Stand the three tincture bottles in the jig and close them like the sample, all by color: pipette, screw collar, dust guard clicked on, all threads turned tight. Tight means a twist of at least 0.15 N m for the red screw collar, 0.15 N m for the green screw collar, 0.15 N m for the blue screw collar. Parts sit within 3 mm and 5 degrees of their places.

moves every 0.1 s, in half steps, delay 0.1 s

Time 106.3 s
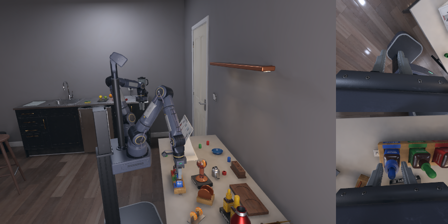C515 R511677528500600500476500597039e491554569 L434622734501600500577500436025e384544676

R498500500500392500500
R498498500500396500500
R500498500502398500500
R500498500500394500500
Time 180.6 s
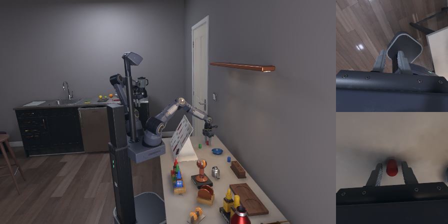C515 R586698692500600500544500410033e521597681 L418622770501600500591500458025e386544700

R499498497500500500467
hold
hold
R500498500
hold
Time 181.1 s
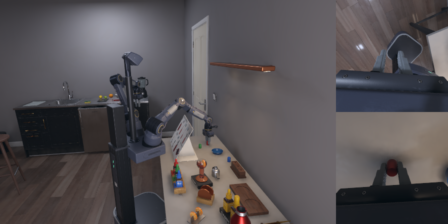C515 R586698691500600500544500410023e521597681 L418622770501600500591500458025e386544700

hold
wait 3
R499482497501502498500e494494503
R497460496501506498500e487480502
R495430493500512500500e481462497
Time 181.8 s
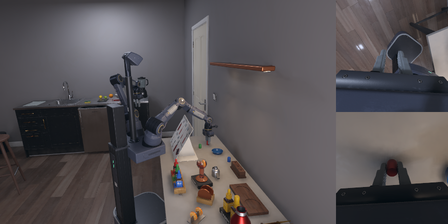C515 R587695691500600500543500410023e519595681 L418622770501600500591500458025e386544700

R495408484500520500500e478448491
R491400470500524500500e473440486
R485402456500524500500e472438481
R480412440499526502500e469438477
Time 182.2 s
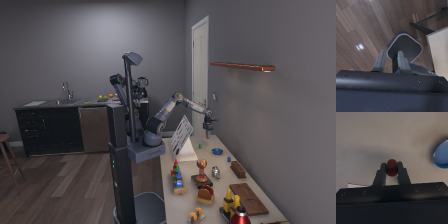C515 R585678688501600500531500405023e515585680 L418622770501600500591500458025e386543700

R474426425499526502500e471442474
R470444414500524500500e475446471
R468456406500524500500e475452469
R467468399499524502500e482458470
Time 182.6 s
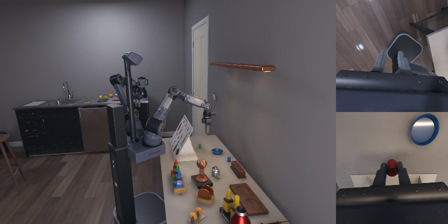C515 R580662673501600500512500401023e508571674 L418622770501600500591500458025e386544700

R465478394499526502500e487464468
R464486396500526500500e488466467
R462490396500526500500e490470468
R458490399500524500500e492472469
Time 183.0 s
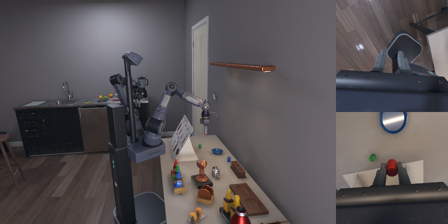C515 R571656647500600501490501401023e504561664 L418622770501600500591500458025e386544700

R454490402497524501500
R450490402497524501500
R447490402500526500500
R444490405500526500500e490480468
